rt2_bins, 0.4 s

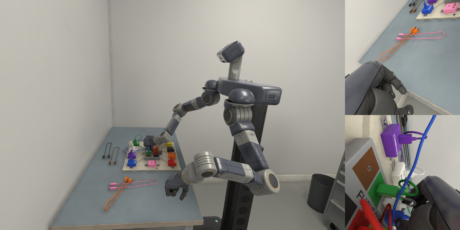R 494 -315 858, 1 -75 -66, 100 -5 7, 2, tips 11 34 124, 17 58 125, 7 44 67, -10 42 58, -21 40 54. L 363 368 965, -8 -12 -99, -82 58 0, 11, tips 15 -29 124, 15 -66 126, 6 -44 74, -10 -40 66, -22 -39 60. Base. Camera 472 999 1485, -11 -96 -27, -99 10 5

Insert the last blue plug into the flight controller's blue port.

0 128 127 129 153 131 151 232 129 124 128 127 133 128 128 127 131 128 127 131 128 128 129 128 128 128 128 128 128 227 128 128 128 128 128 128 128 128 128 128 128 128 128 128 128 128 128 128
